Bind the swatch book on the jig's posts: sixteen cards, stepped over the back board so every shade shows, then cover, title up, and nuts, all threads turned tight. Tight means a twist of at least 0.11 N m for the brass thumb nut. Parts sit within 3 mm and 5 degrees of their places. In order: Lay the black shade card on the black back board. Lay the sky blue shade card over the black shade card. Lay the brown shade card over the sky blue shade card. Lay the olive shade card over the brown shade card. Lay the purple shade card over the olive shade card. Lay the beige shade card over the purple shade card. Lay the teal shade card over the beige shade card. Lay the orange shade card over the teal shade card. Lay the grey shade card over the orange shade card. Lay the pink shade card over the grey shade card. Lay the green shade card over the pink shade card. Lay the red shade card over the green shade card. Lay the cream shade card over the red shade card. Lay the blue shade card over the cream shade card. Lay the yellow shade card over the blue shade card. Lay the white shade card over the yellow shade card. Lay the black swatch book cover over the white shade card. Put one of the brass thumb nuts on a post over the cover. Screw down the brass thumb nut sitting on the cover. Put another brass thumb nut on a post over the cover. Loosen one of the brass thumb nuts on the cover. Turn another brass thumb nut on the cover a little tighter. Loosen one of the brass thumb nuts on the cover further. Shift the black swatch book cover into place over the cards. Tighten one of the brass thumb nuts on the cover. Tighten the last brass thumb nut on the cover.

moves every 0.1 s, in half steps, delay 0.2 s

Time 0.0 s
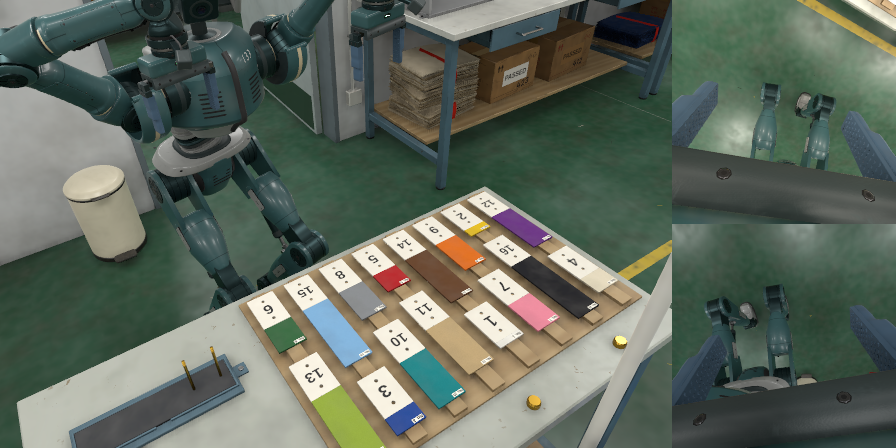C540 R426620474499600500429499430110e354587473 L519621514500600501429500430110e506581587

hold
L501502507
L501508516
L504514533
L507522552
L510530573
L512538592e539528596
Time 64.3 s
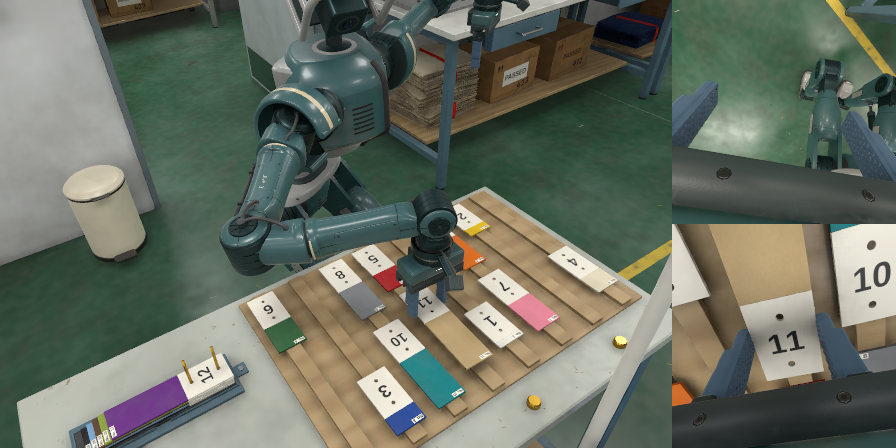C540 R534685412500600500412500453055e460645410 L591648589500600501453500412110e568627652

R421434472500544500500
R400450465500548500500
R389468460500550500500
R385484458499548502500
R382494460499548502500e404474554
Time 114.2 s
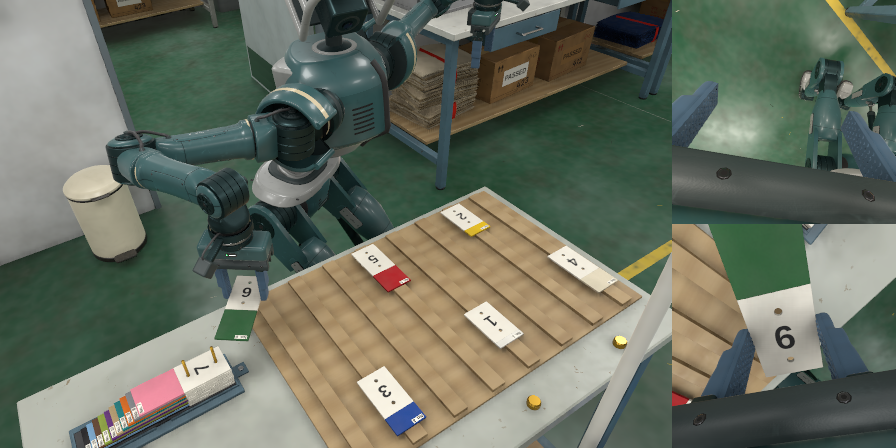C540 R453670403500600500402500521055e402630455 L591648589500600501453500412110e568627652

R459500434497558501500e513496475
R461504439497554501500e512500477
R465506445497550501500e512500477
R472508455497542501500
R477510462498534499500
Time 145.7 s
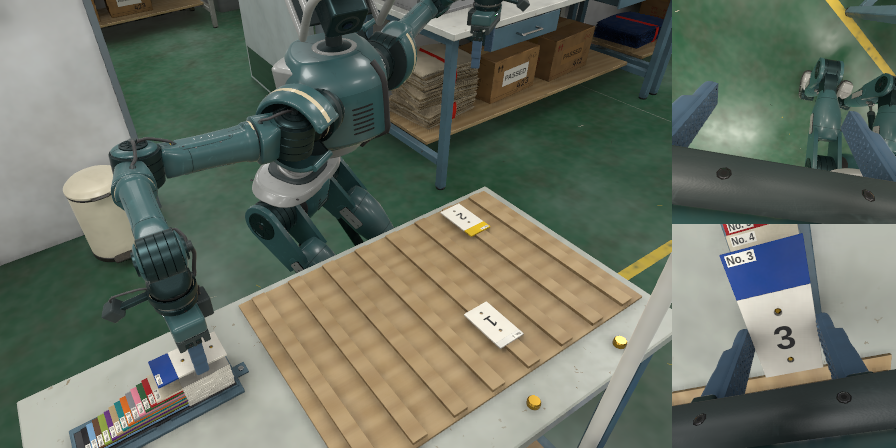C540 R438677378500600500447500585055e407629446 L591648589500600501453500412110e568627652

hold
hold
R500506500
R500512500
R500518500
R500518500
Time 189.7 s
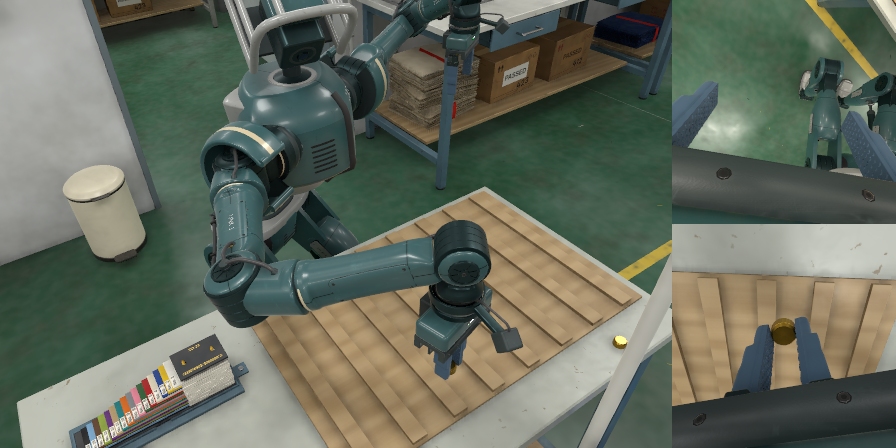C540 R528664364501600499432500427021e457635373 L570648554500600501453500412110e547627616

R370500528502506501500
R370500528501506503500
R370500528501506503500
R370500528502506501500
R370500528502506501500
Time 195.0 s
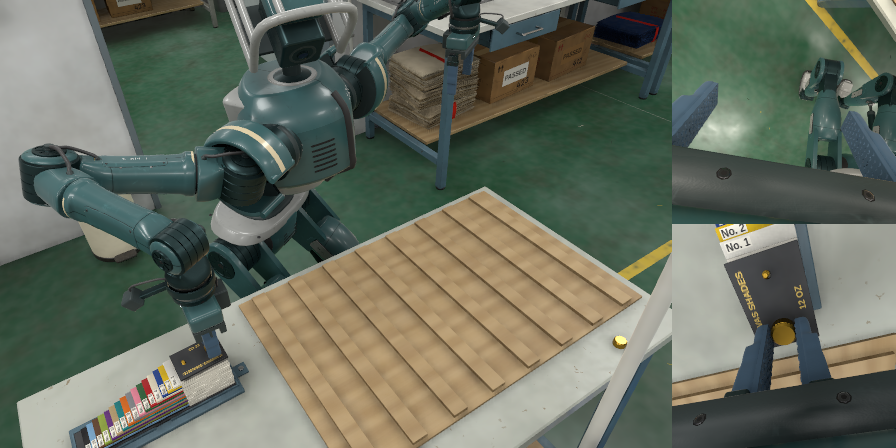C540 R444676382500600500470499596021e382615425 L570648554500600501453500412110e547627616

R498502499496620498500e509470510
R498502499496620498500e504488506
R498500499498620499500e502498501
R498500499498620499500e504496500
R498500499497620501500e501502498
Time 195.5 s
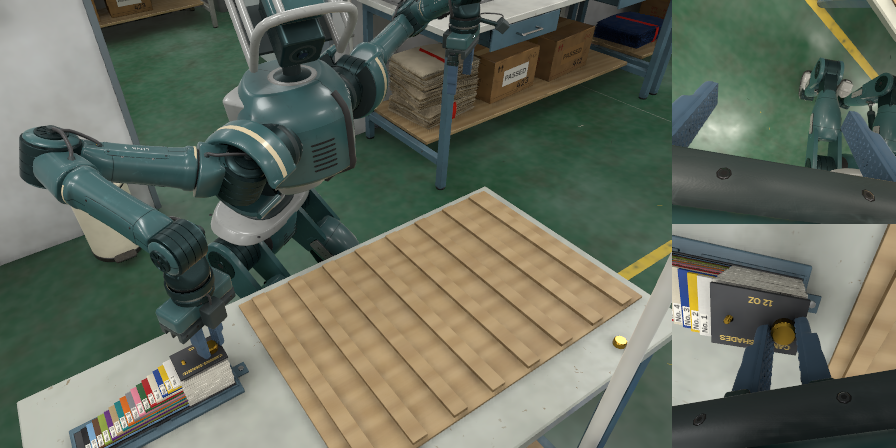C540 R444676382501600500572499569021e384610426 L570648554500600501453500412110e547627616

R498500499498618499500
R498500499498618499500e498506499
R500500500498620499500
R500500500500620500500e497506497
R500500500499618497500e500502500
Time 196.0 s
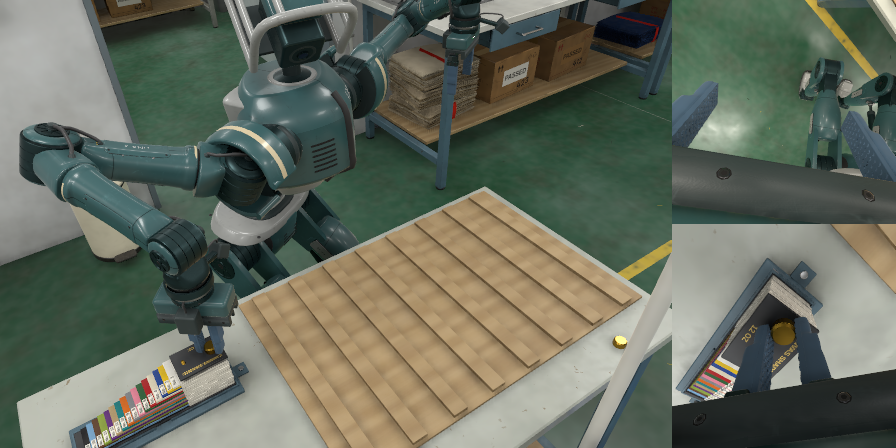C540 R443676382500600500598500479021e384610426 L570648554500600501453500412110e547627616

R500500500499618497500e496510500
R500500500498620499500e497504501
R500500500498620499500
R500500500498612499510
R500498500498572499508
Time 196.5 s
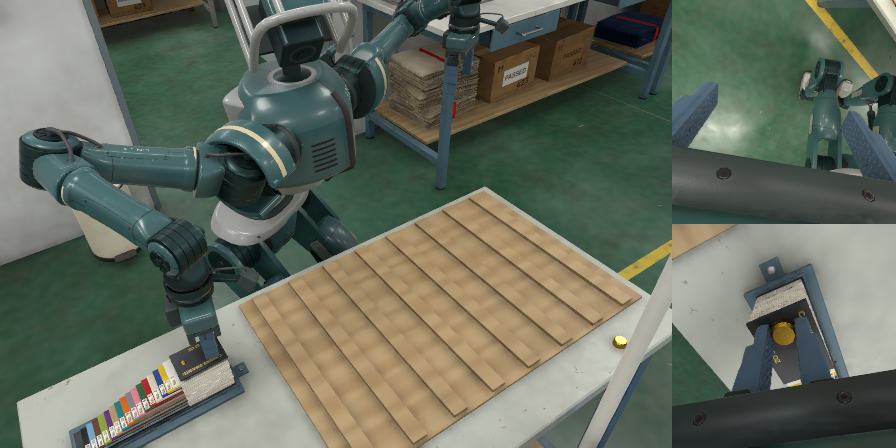C540 R443676382500600500526500403021e383611426 L570648554500600501453500412110e547627616

R500498500498528499500
R500500500
R500502500500492500500
R500502500500450500500e492522494
R500500500502404501500
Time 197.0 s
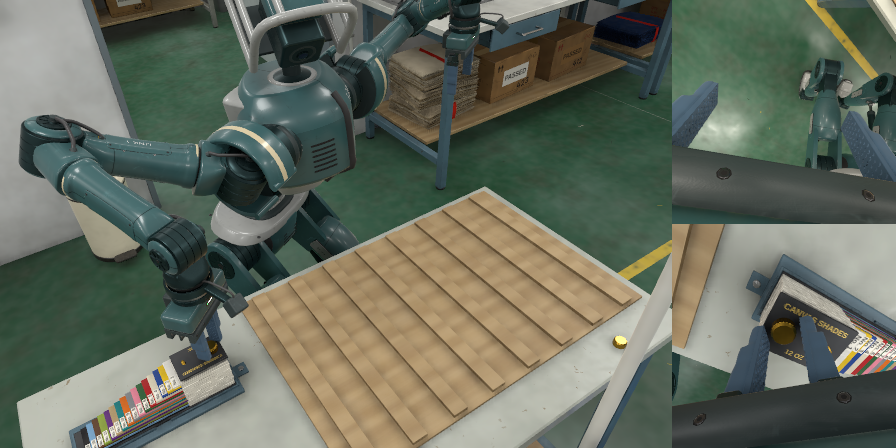C540 R443676382500600500472500404029e385606427 L570648554500600501453500412110e547627616

R502500501502382501500e489536491
R502500501501378503500
R500500500499378502500e491536492
R500500500500378500500
R500502500502378501500
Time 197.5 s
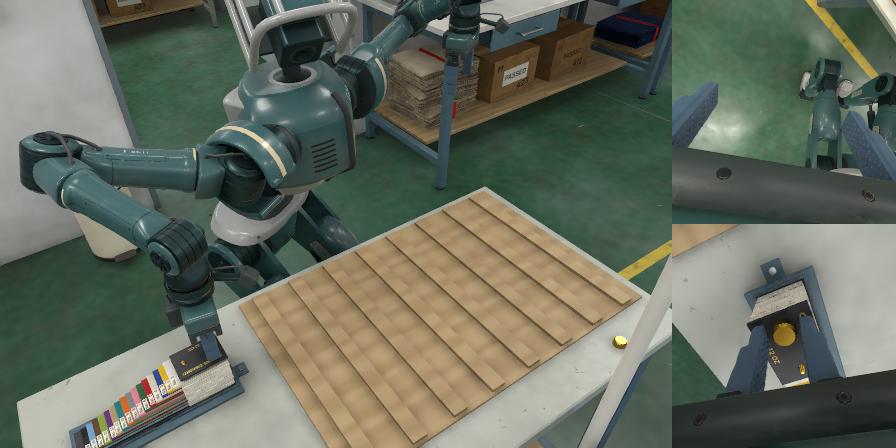C540 R443676382500600500559500420029e382615425 L570648554500600501453500412110e547627616

R500500500501376503500e495530491
R500500500502378501500
R500500500502378501500
R500500500502380501500e496524494
R500500500500378500500
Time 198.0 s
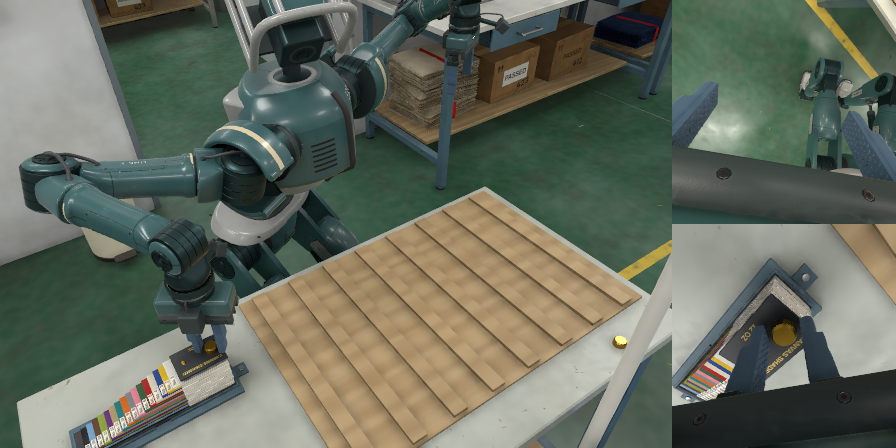C540 R444676382500600500600500508029e381621424 L570648554500600501453500412110e547627616

R500500500500378500500e498526495
R500500500501376503500
R500500500501378503500e500524491
R500500500502380501500
R500500500502378501500e498526495
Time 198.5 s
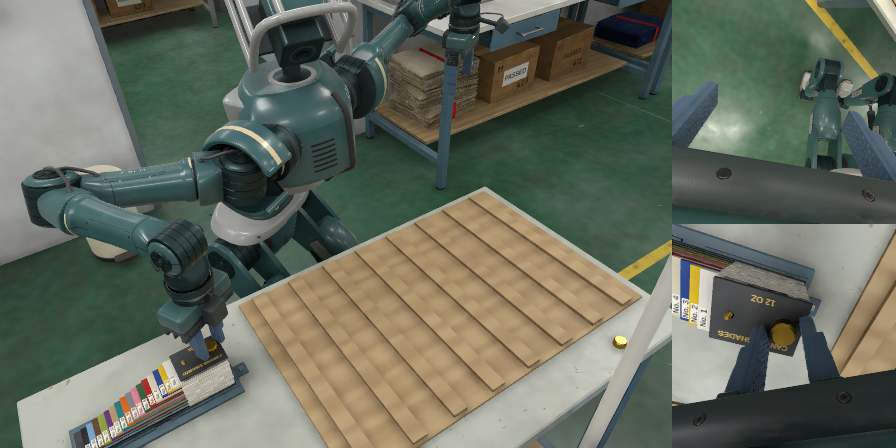C540 R443676382500600500526500597029e380629422 L570648554500600501453500412110e547627616

R500502500502378501500
R500500500502378501500
R500500500500378500500e502516496
R500500500500378500500
R500500500502378501500
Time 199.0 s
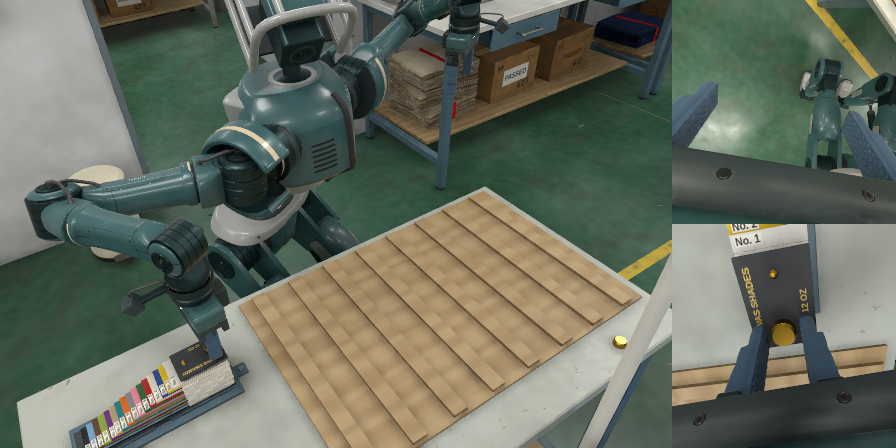C540 R443676382500600500425500566029e380634421 L570648554500600501453500412110e547627616

R500500500501378503500e500492500
R500500500502376501500
R500500500502378501500
R500500500500386500500e502518496
R500500500500428500500
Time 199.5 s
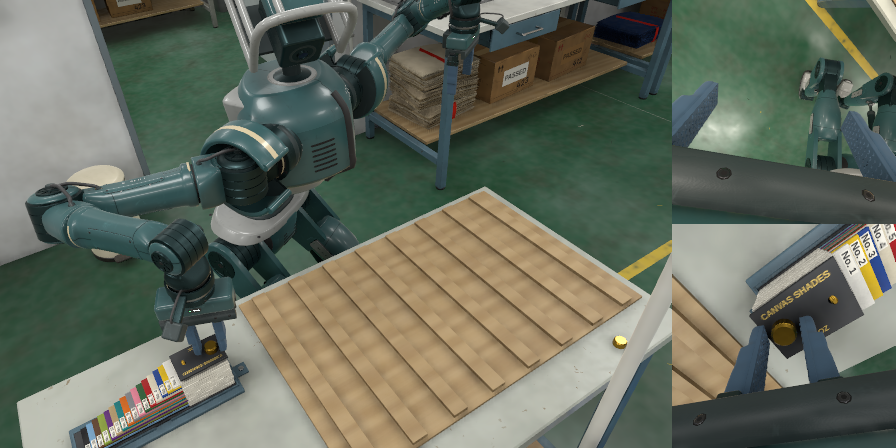C540 R443676382500600500404500471029e380634420 L570648554500600501453500412110e547627616

hold
R500500500500496500500
hold
hold
hold
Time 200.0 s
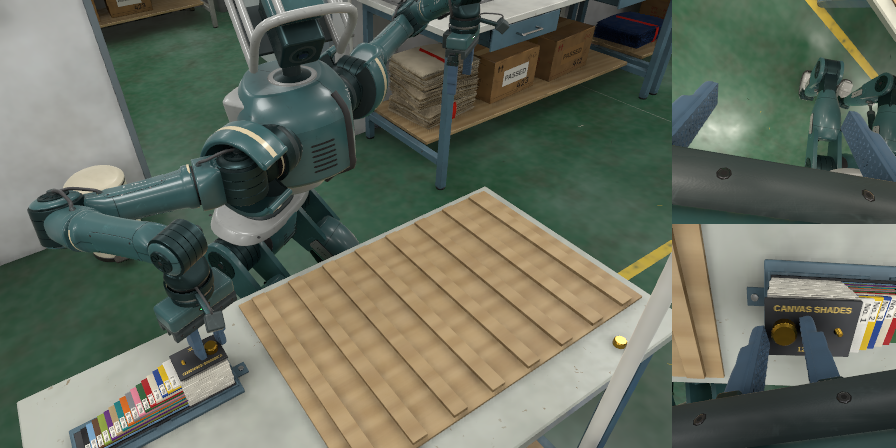C540 R443676382500600500434500425029e380636420 L570648554500600501453500412110e547627616

R500498500500500500471
hold
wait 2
R500500500500508500500
R500500500500550500500
R500500500500596500500e499490502
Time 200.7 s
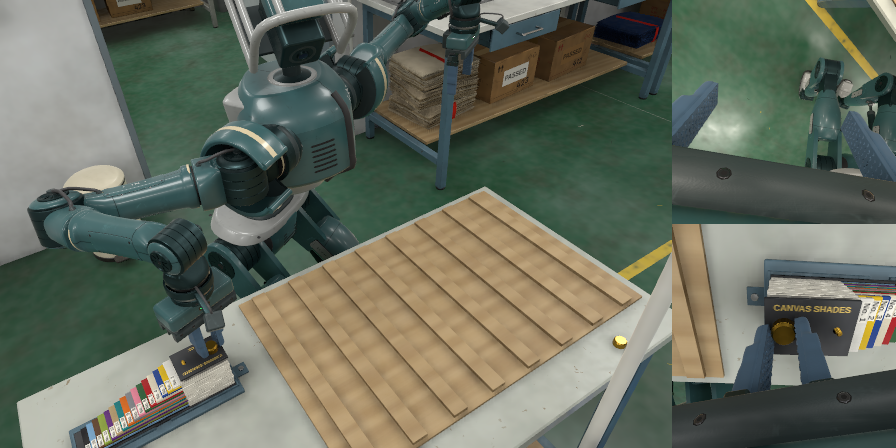C540 R443676382500600500433500426021e380636420 L570648554500600501453500412110e547627616

R500500500500618500500
R500500500498622499500
R500500500498622499500e500484504
R500500500498622499500
R500500500498622499500
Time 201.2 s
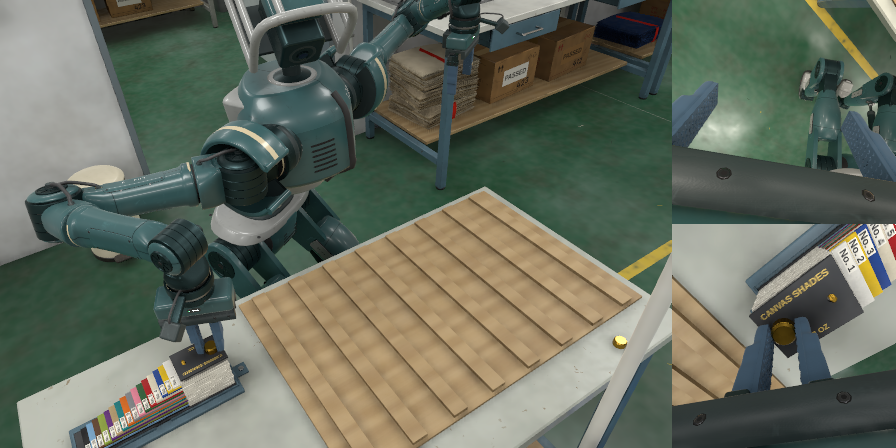C540 R443676382500600500400500495021e380633421 L570648554500600501453500412110e547627616

R500500500498622499500
R500500500498620499500e500484504
R500500500498620499500
R501500498498622499500
R501500498498622499500
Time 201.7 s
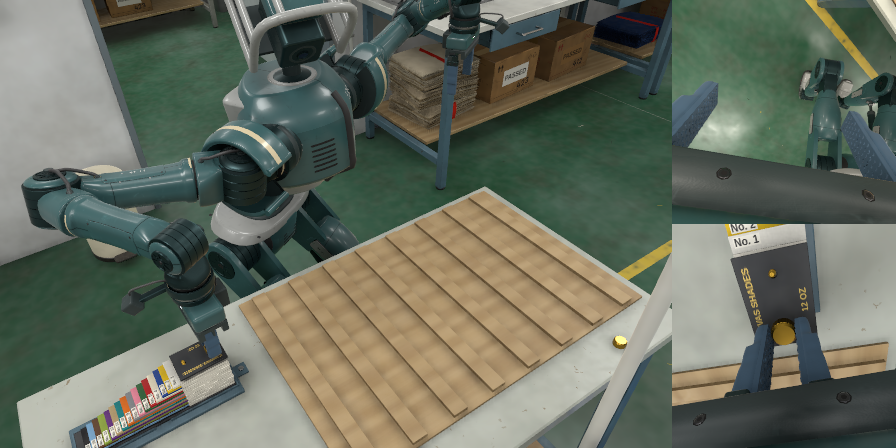C540 R444676382500600500452500588021e380627422 L570648554500600501453500412110e547627616

R500500500496622498500e502476510
R500498500496622498500
R500498500496622498500e502478510
R500500500498622499500
R500498500498620499500
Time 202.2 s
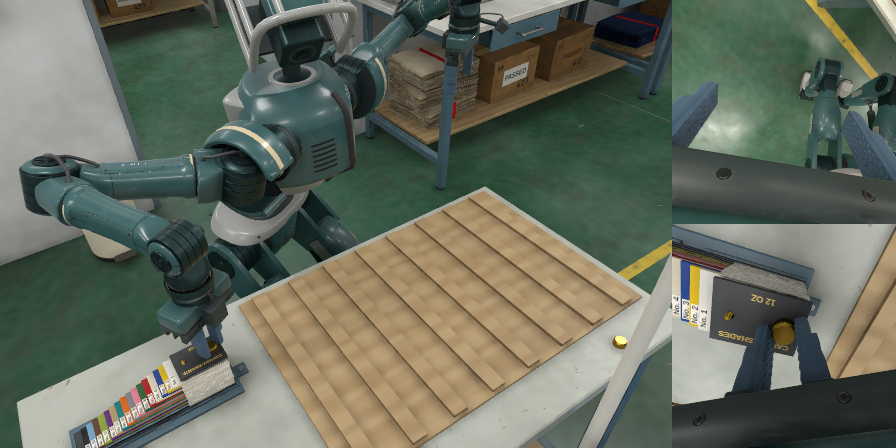C540 R444676382500600501557499582021e381621424 L570648554500600501453500412110e547627616

R500498500497622501500e506470507
R500498500497622501500
R500498500500624500500
R500498500500622500500e508472506
R500498500498622499500e502496501
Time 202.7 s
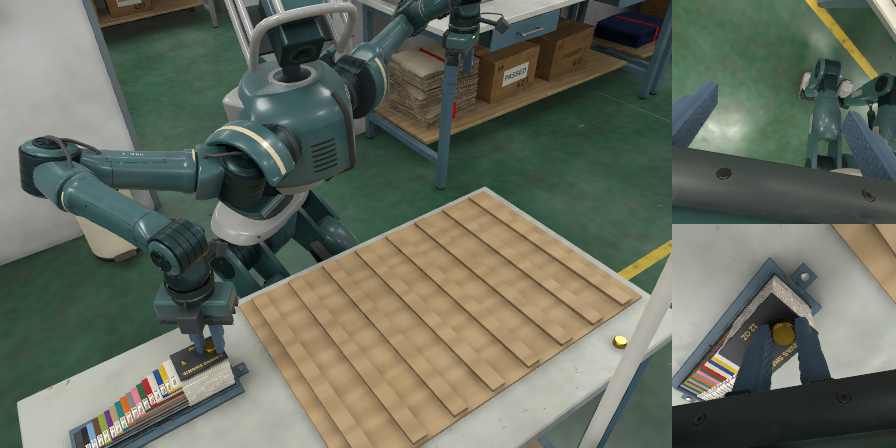C540 R444676382500600500599500484021e383613426 L570648554500600501453501412110e547627616

R500498500498622499500e497502501
R500498500498622499500e496508498
R500498500498622499500
R500498500498614499510e507480505
R500498500498572499508
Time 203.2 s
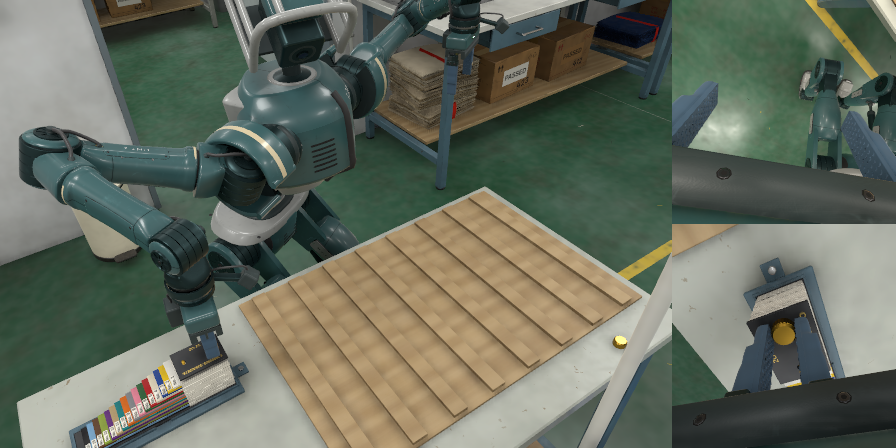C540 R444676382500600500518500402021e384610426 L570648554500600501453500412110e547627616

R500498500498528499500
hold
R500502500500492500500
R500502500502450501500
R500500500502404501500e490530493
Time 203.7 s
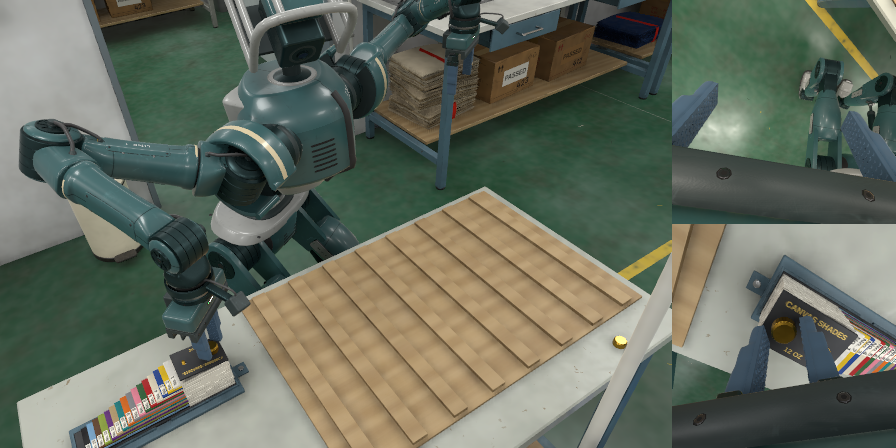C540 R444676382500600500475499403029e385608427 L570648554500600501453500412110e547627616

R500500500502384501500
R500500500502378501500e488536493
R500500500502376501500
R500500500502378501500e492532492
R500500500499380502500
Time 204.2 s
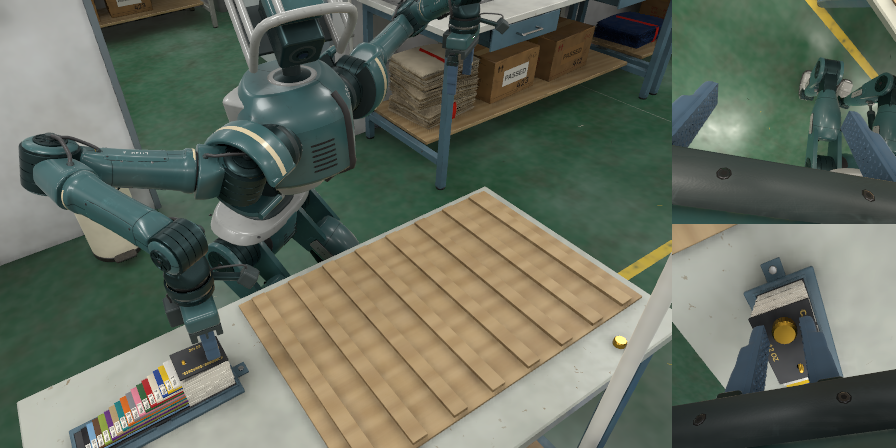C540 R444676382500600500561500421029e382616425 L570648554500600501453500412110e547627616

R500500500499378502500e494530493
R500500500502376501500
R500502500502378501500
R500502500502378501500e496526494
R500500500500378500500
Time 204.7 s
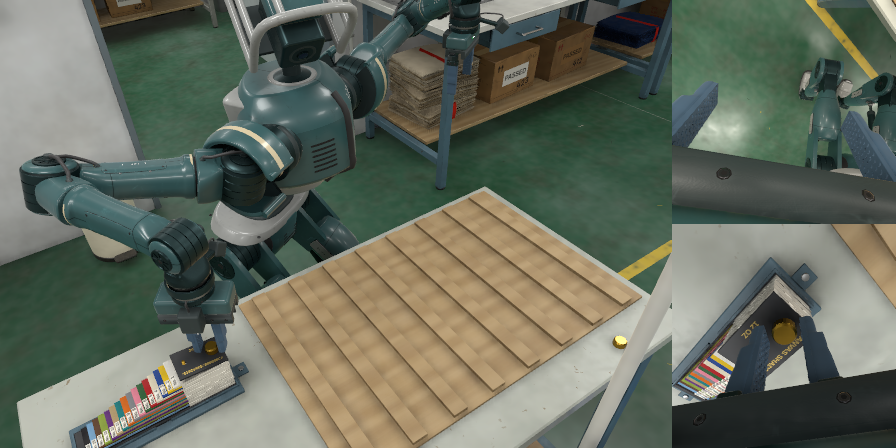C540 R444676382500600500600500510029e381622423 L570648554500600501453500412110e547627616

R500500500500378500500e498526495
R500500500501378503500
R500500500501378503500e500524491
R500500500502378501500
R500500500502378501500e501522494
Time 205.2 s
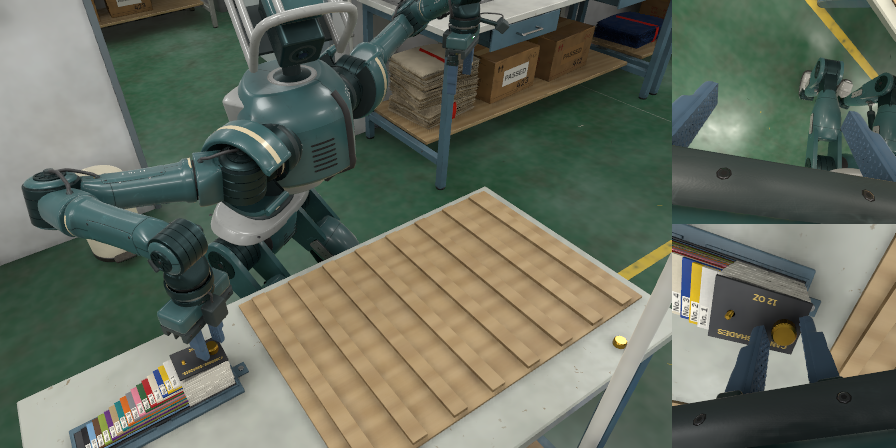C540 R444676382500600500534500594029e380628422 L570648554500600501453500412110e547627616

R500500500502378501500
R500500500500378500500e502518496
R500500500500378500500
R500500500502376501500
R500500500501376503500e500494500
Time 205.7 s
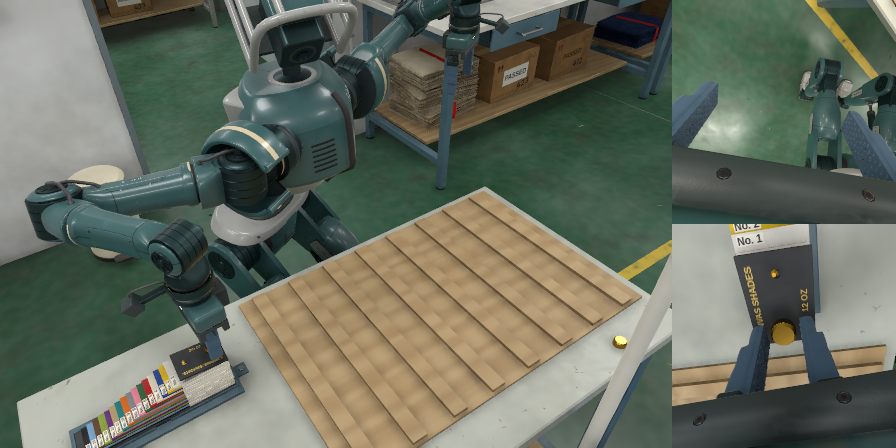C540 R444676382500600500431500573029e380634421 L570648554500600501453500412110e547627616

R500500500502376501500
R499500502502378501500
R500500500500378500500e502516496
R500500500500386500500
R500500500500428500500
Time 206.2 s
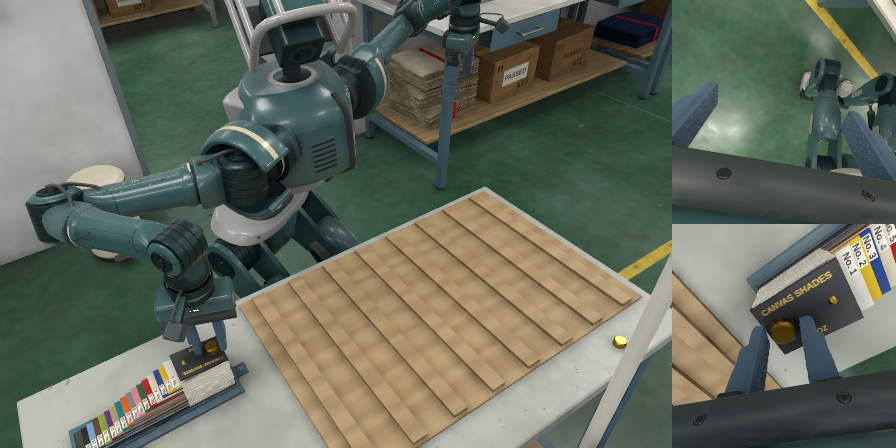C540 R443676382500600500405500469029e380634420 L570648554500600501453500412110e547627616

R500500500499474502500
hold
R500500500500500500500
hold
hold
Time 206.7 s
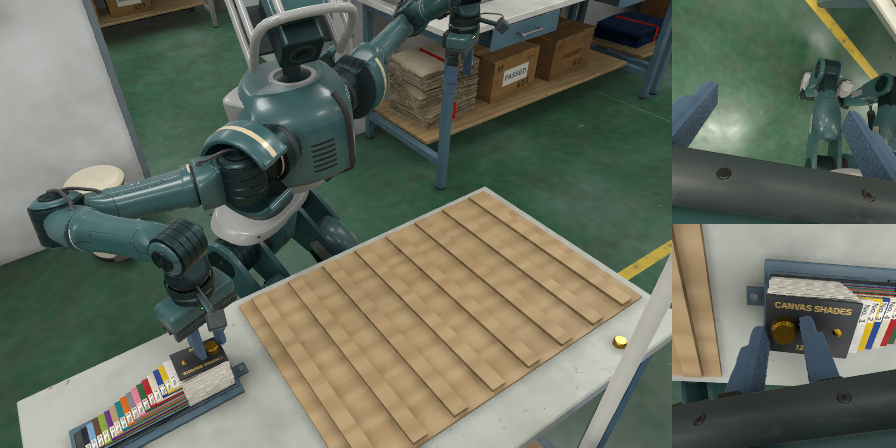C540 R443676382500600500435500424029e380636420 L570648554500600501453500412110e547627616

hold
R501500498500500500471
hold
hold
R500500500
R500500500500508500500e501504498
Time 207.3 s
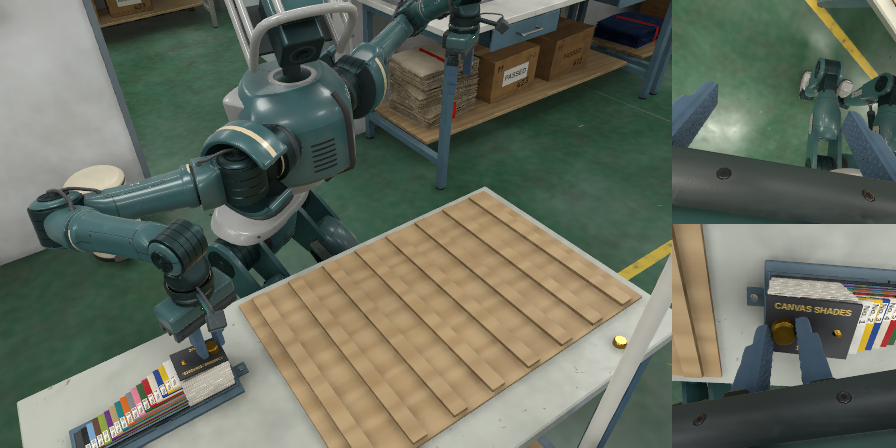C540 R444676382500600500435500424021e380636420 L570648554500600501453500412110e547627616

R500500500500550500500e501502498
R500500500500596500500
R500500500500618500500
R500500500498622499500e497482507
R500500500498622499500
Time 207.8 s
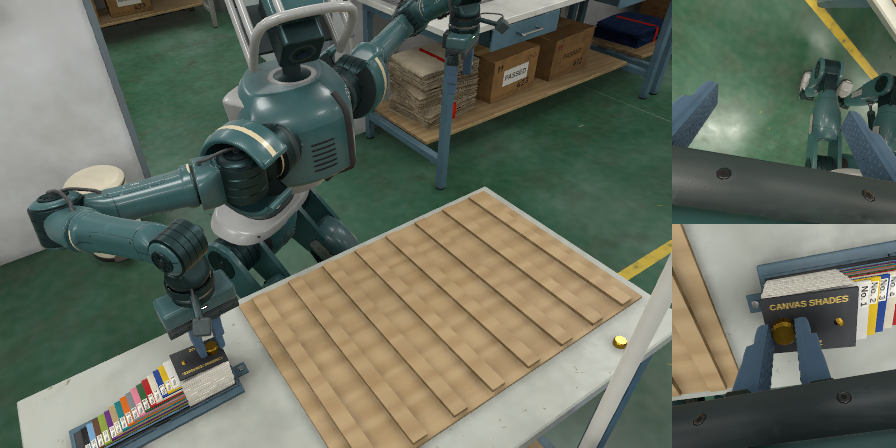C540 R444676382500600500413500451021e380636420 L570648554500600501453500412110e547627616

R500500500498622499500
R500500500498624499500e500482504
R500500500498622499500
R500500500499622497500
R500500500499616497500e499484508
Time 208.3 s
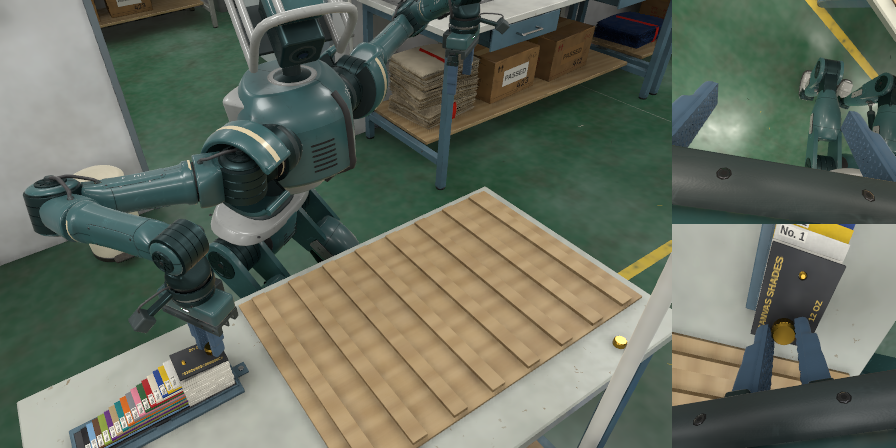C540 R444676382499600500425500566021e380629421 L570648554500600501453500412110e547627616

R500500500498588499500
R500500500498560499500
R500500500498544499500
R500500500498540499500
R500500500498540499500
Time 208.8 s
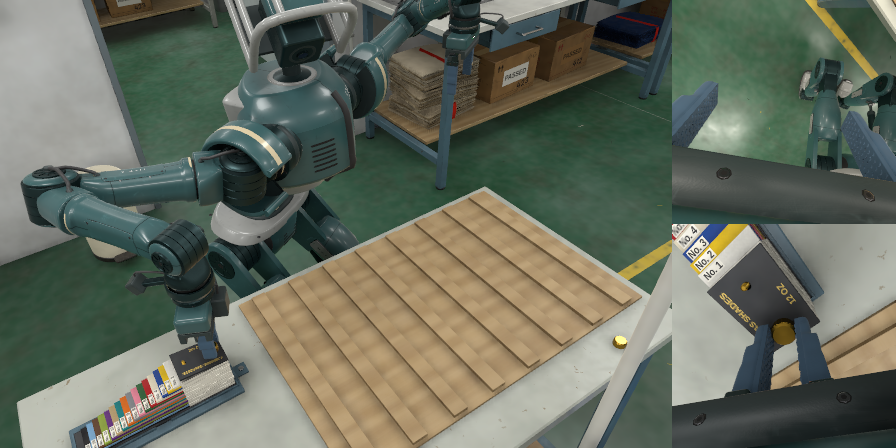C540 R444676382500600500496500600021e381625422 L570648554500600501453500412110e547627616

R500500500498546499500
R500500500498574499500e504490502
R501500498498602499500
R501500498498618499500
R500500500497622501500e504474506
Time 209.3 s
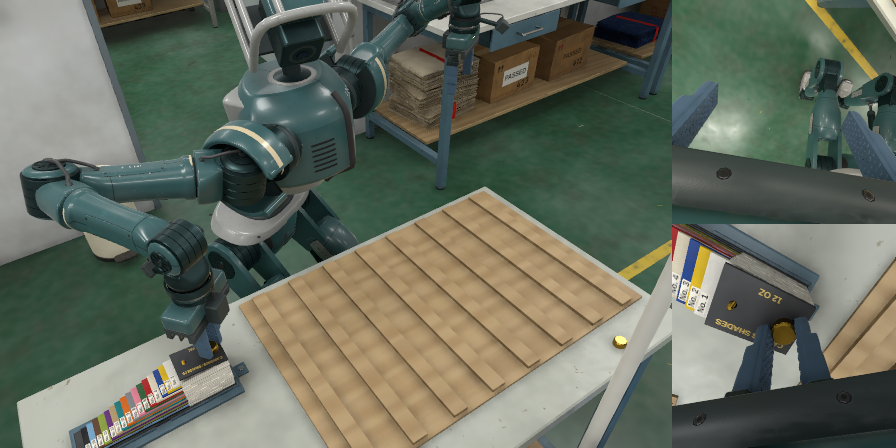C540 R444676382500600500548499588021e381622423 L570648554500600501453500412110e547627616

R500500500497624501500
R500500500498616499500
R500500500500588500500
R500500500500560500500e502492501
R500500500500544500500
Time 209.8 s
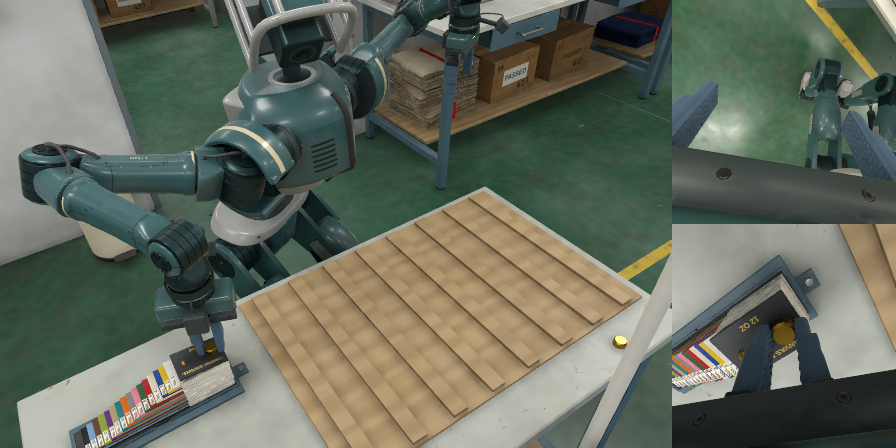C540 R444676382500600500600500509021e382616425 L570648554500600501453500412110e547627616

R500500500500540500500
R500500500498540499500
R500500500498544499500
R500500500498572499500
R500498500498602499500e505484504
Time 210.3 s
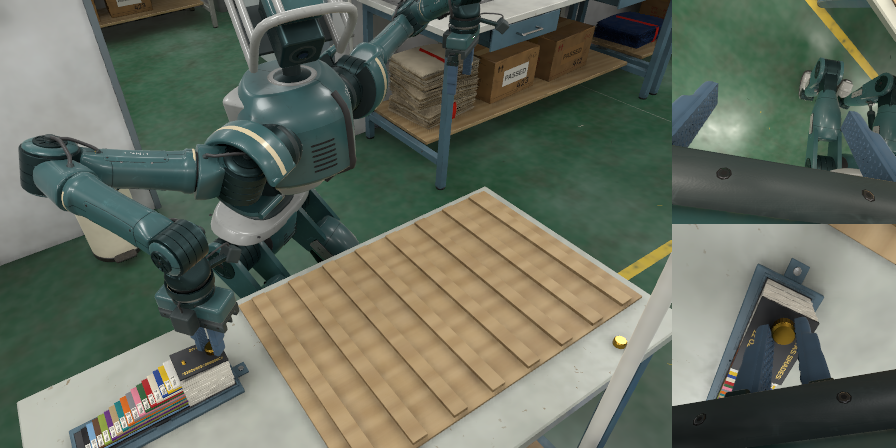C540 R444676382500600500593500464021e383613425 L570648554500600501453500412110e547627616

R500500500499620497500e502498501
R500500500499622497500e504492502
R500500500498622499500
R500498500498612499510e512468507
R500498500498572499509
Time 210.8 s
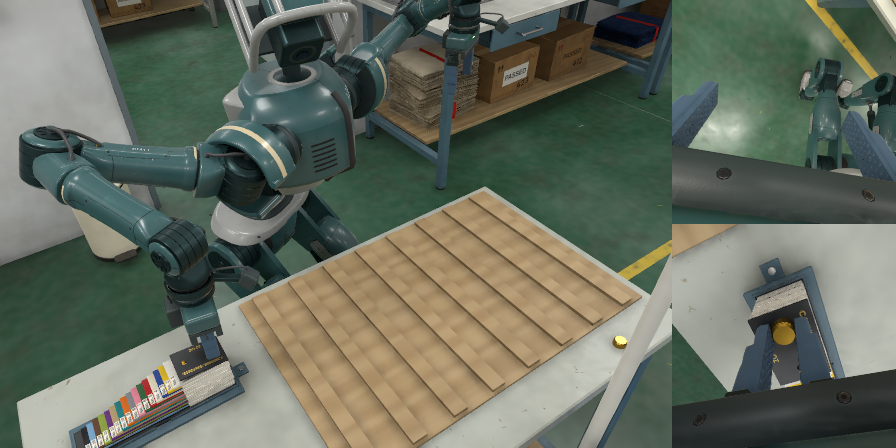C540 R444676382500600500518500402021e385608426 L570648554500600501453500412110e547627616

hold
R500502500500504500500
hold
R500500500
R500500500500492500500
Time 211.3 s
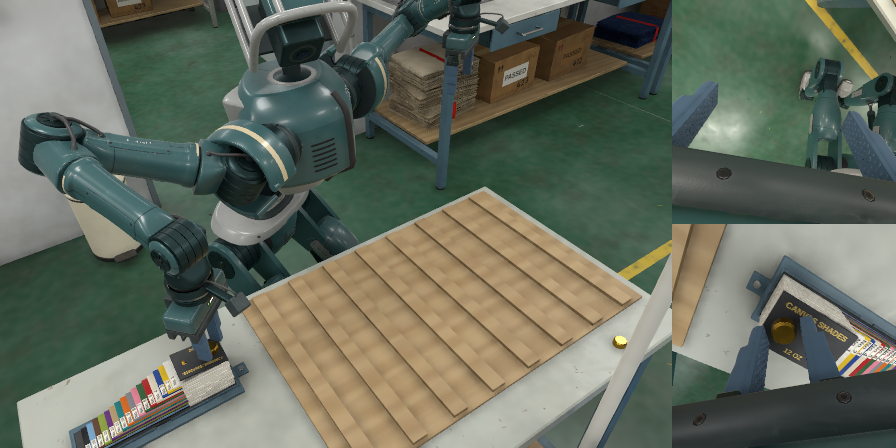C540 R444676382500600500475500403030e386605427 L570648554500600501453500412110e547627616

R500500500500450500500
R500500500502406501500e487532494
R500500500502382501500
R500500500502378501500
R500500500499378502500e487534494
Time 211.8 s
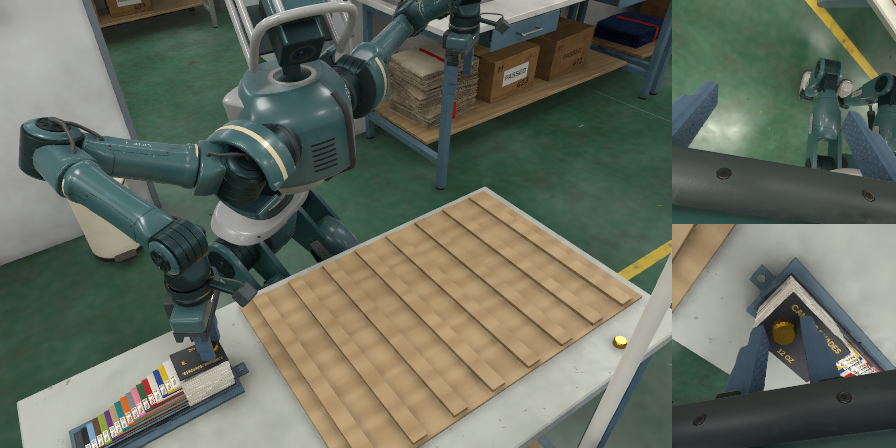C540 R444676382500600500521500402030e384610426 L570648554500600501453500412110e547627616

R500500500499380502500
R500500500502376501500e493532490
R500500500502378501500
R500500500502378501500e492534492
R500500500501378503500
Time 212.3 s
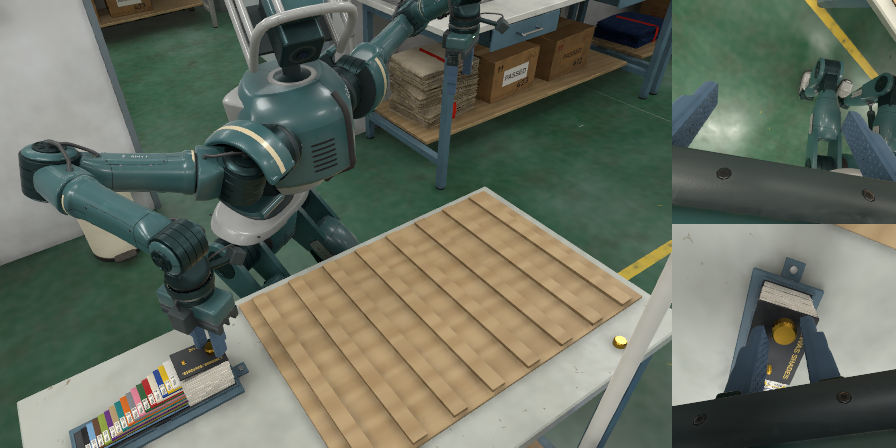C540 R444676382500600500597500476030e382618424 L570648554500600501453500412110e547627616

R500502500500378500500
R500502500500376500500e498526495
R500500500502380501500
R500500500501378503500e500524491
R500500500502378501500
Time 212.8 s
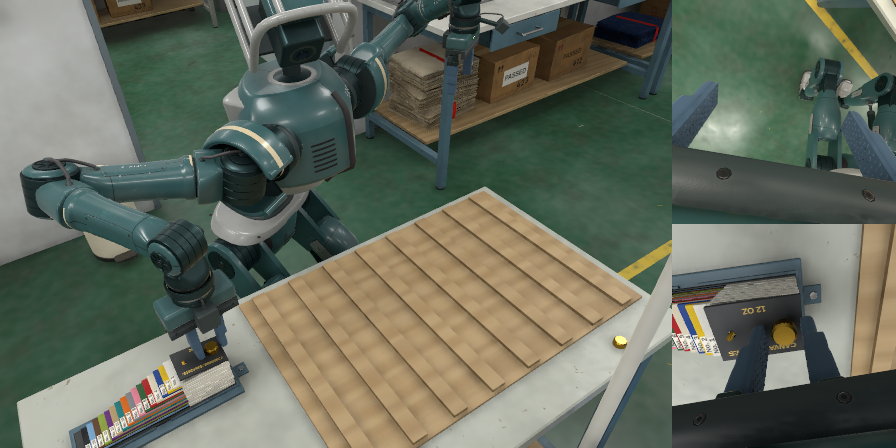C540 R444676382500600500572500570030e381624423 L570648554500600501453500412110e547627616

R500500500502378501500e499524493
R500500500500378500500
R500500500500378500500
R500500500502376501500e501520494
R500500500501376503500
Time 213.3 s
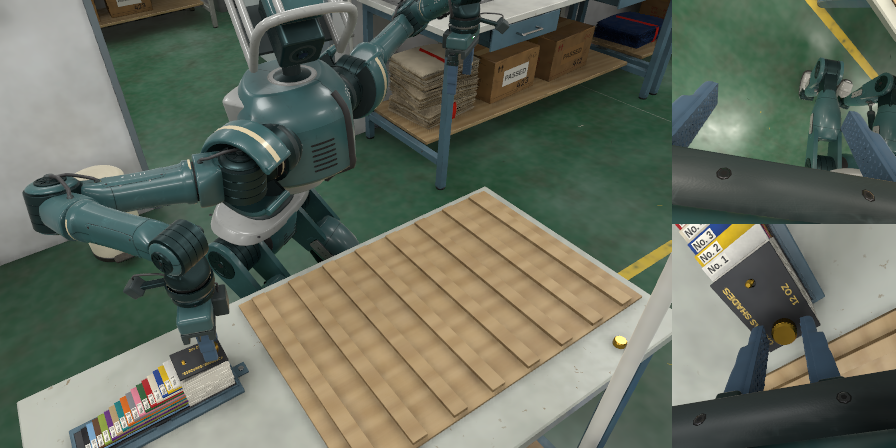C540 R444676382500600500469500595030e380630421 L570648554500600501453500412110e547627616

R500500500499380502500e500522496
R500500500502378501500
R500500500502378501500e503498497
R500500500502376501500
R500500500500378500500
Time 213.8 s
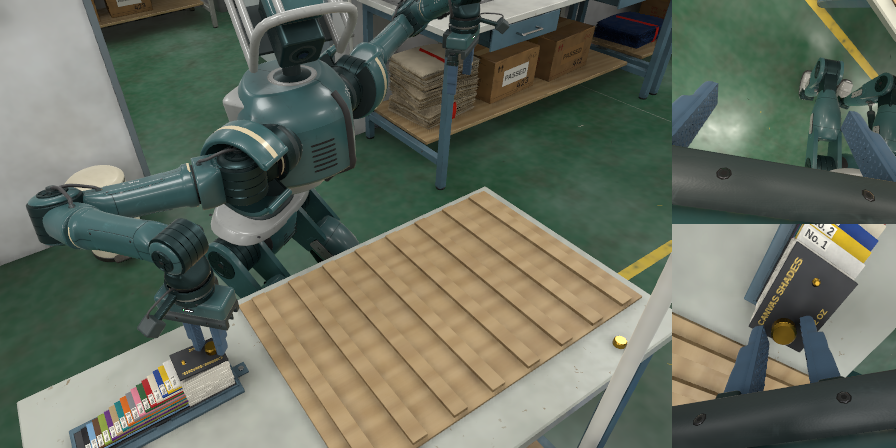C540 R444676382500600500400500501030e380635420 L570648554500600501453500412110e547627616

R500500500500386500500
R500500500499428502500
hold
hold
hold
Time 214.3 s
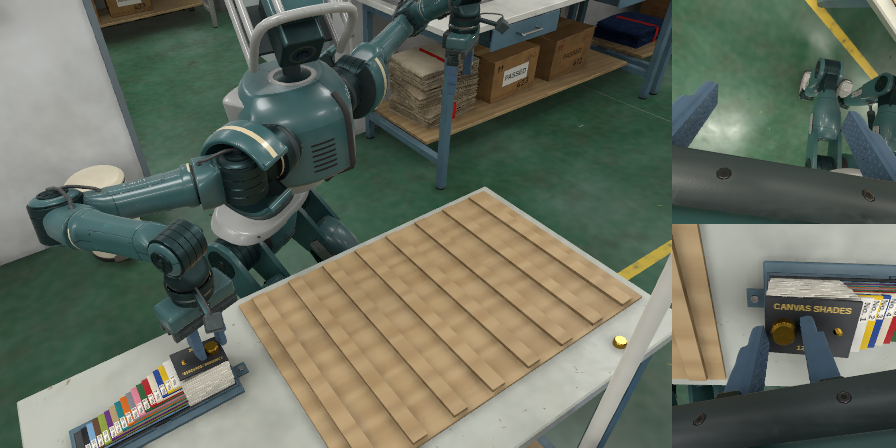C540 R444676382500600500435500424030e380635420 L570648554500600501453500412110e547627616

R500500500502500501471
hold
hold
hold
R500500500498528499500
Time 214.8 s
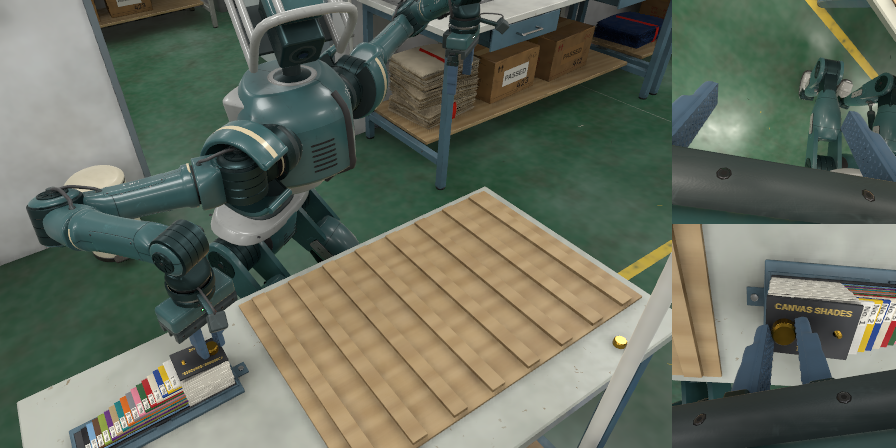C540 R444676382500600500435500424021e381635420 L570648554500600501453500412110e547627616

R500500500498574499500e498494504
R500500500498610499500
R500500500498622499500
R500500500498622499500e500482504
R500500500499622497500
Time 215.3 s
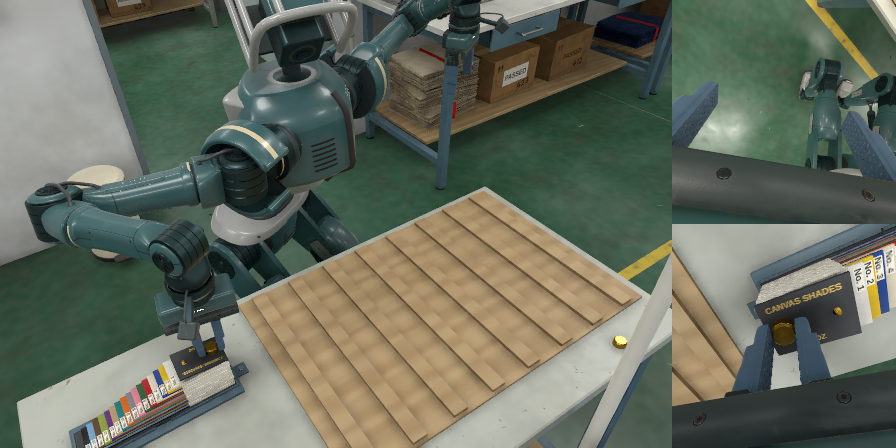C540 R444676382500600500402500482021e380632420 L570648554500600501453500412110e547627616

R500500500499622497500
R500500500499622497500e502482505
R500500500498620499500
R500500500498622499500
R500500500498622499500e502480505
